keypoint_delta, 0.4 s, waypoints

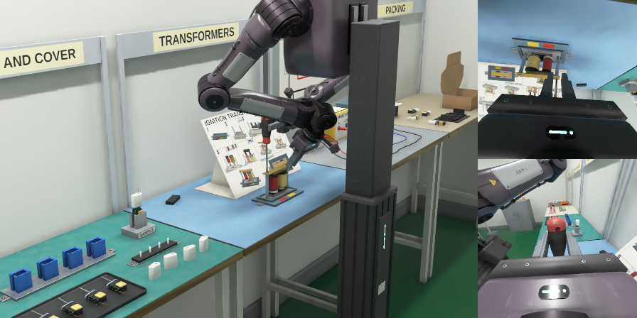R 83 506 2037, -64 5 -77, -77 0 64, 33. L 166 618 1980, -45 83 33, -60 0 -80, 15. Base. Camera 774, 0 29 96, 100 1 0

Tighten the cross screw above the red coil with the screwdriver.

R513500488447501544501501507 L500500500 B500500500
